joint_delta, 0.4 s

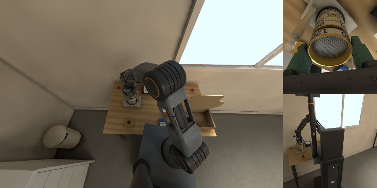R joints -48 36 99 0 46 -16, 378 355 164, -1 0 -100, 89 -45 0, 75. Torso joints 569. Base. Head 13 58. Camera 7 182 782, 52 12 -85, 23 -97 0

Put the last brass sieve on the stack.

R500510499500491500491 B500500500
